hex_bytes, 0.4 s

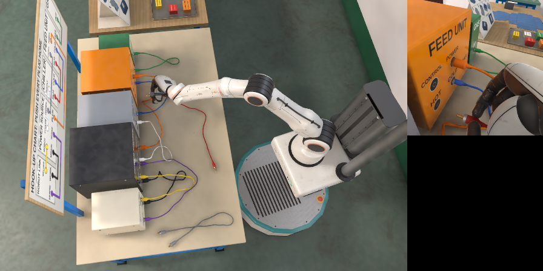R -225 1607 874, -45 89 -7, -14 1 99, 0, tips 24 51 155, 26 80 157, 9 64 89, -15 61 79, -31 60 72. Base. Camera 1683, 2 93 38, 100 -3 0

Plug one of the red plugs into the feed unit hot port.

82D8D09B7800800800FFF800800800800800800800800800800800800800800800800800800
